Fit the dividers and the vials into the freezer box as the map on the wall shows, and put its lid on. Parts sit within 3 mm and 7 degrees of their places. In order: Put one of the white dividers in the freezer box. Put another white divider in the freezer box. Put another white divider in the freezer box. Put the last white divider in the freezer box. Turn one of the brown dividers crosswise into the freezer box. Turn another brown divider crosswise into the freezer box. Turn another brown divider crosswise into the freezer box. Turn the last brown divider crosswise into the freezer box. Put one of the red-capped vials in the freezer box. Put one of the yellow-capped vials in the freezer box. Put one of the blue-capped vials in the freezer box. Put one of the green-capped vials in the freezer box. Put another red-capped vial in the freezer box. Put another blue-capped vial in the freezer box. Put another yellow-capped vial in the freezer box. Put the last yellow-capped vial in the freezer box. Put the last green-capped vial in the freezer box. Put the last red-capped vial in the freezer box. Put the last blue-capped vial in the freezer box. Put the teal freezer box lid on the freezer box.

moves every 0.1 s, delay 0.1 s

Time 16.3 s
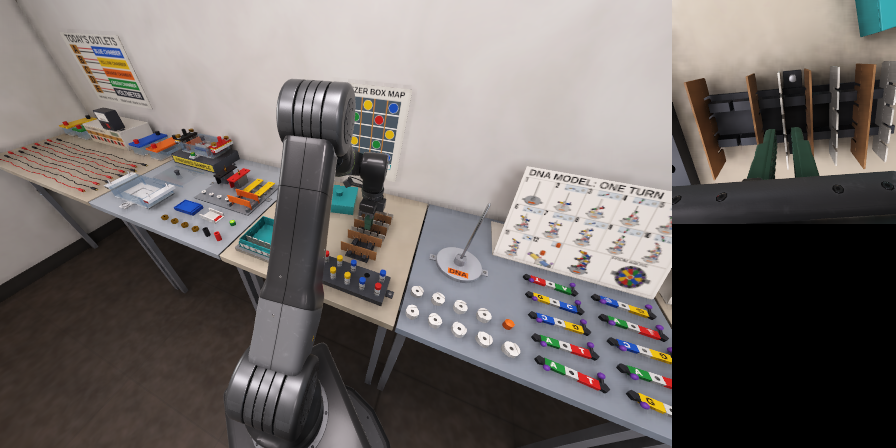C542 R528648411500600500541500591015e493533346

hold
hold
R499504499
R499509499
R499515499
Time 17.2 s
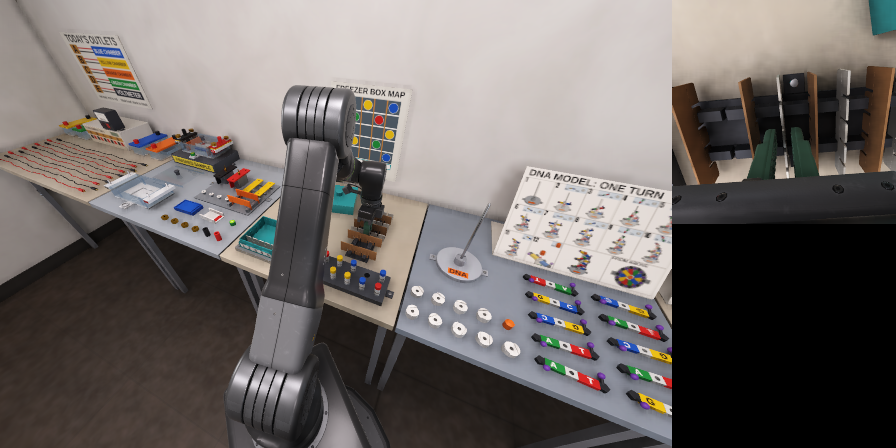C542 R528655411500600500541500591015e494536349

hold
hold
R499499498500500500485
hold
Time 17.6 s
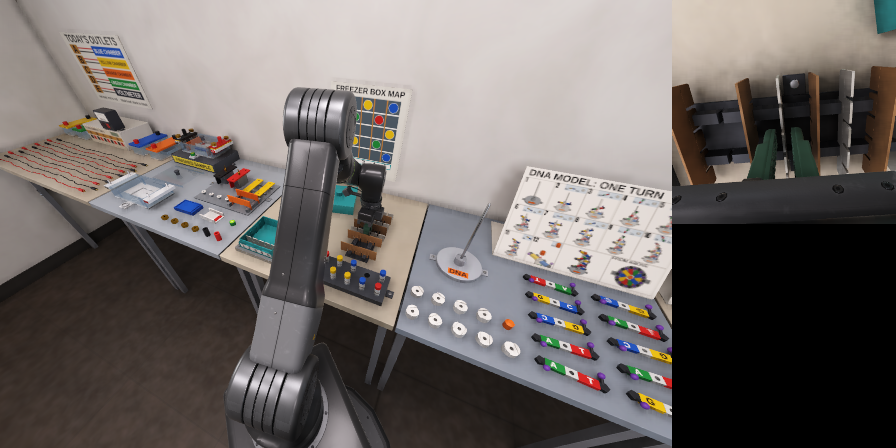C542 R528657411500600500541500591015e494537350

hold
hold
hold
R500499499
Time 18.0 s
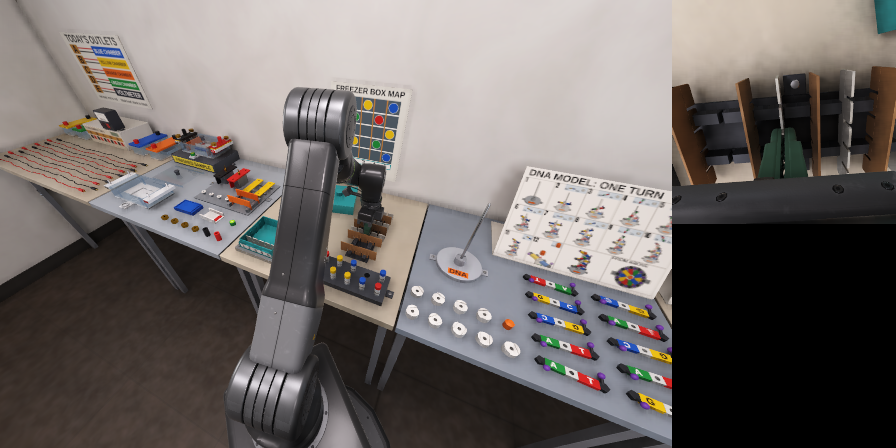C542 R528657411500600500541500591001e494537350

R500498499
R500493499
R499487499
R499478499
R497470498
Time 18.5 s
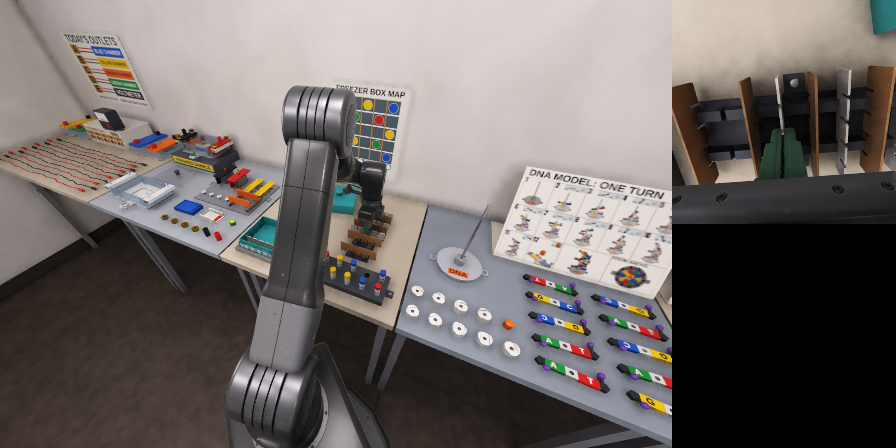C542 R528654411500600500541500591001e494536349

R484468497
R469472496
R457482495
R452492495
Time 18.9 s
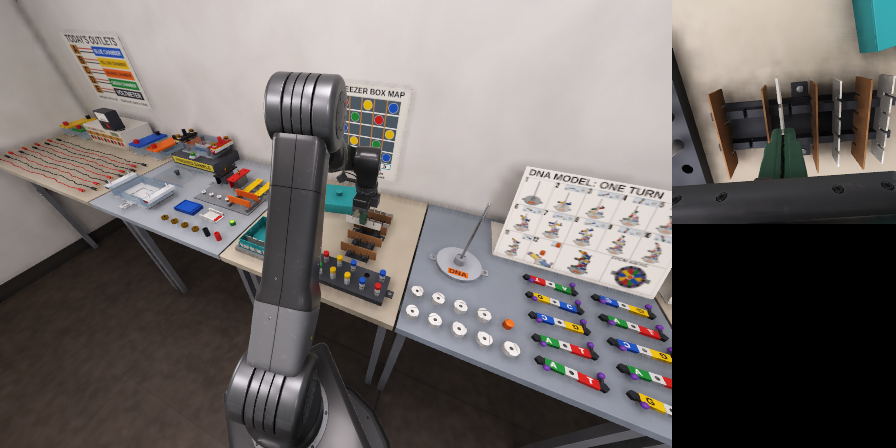C542 R521642410500600500541500591001e489529342

R450497495
R450499495
R450500494
R449499494
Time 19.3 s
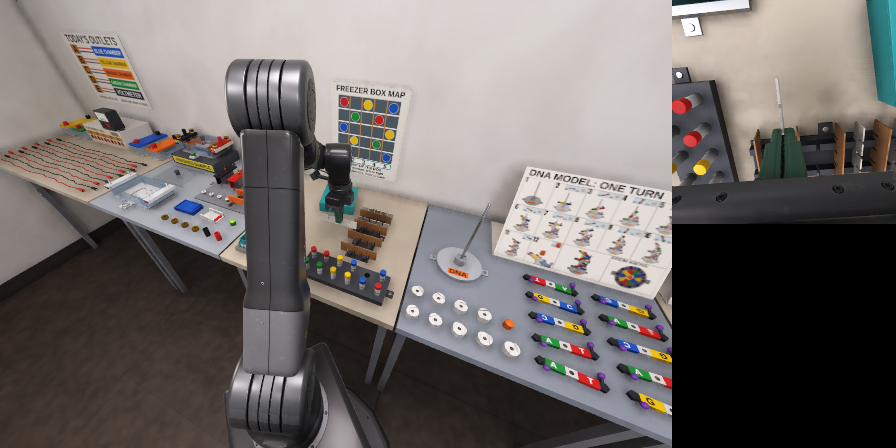C542 R502640409501600500541500591001e479526337

R449499495
R450499495
R450499494
R450499494
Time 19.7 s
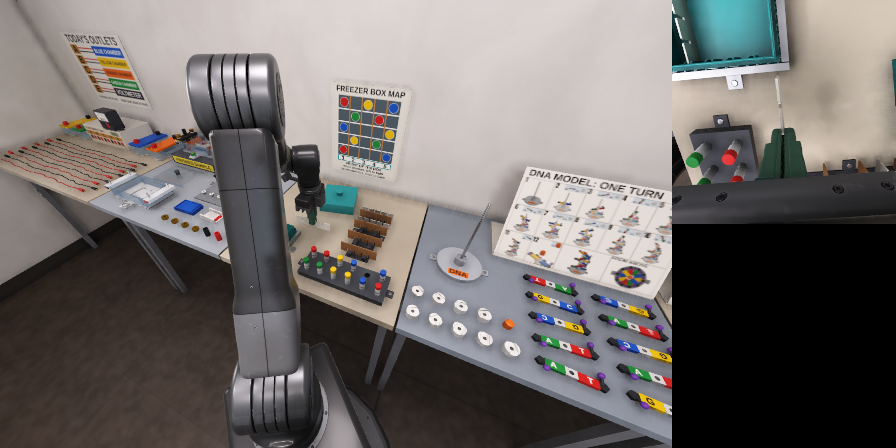C542 R478640406501600500541500591001e469524334

R450499494
R451500495
R452501495
R454503495
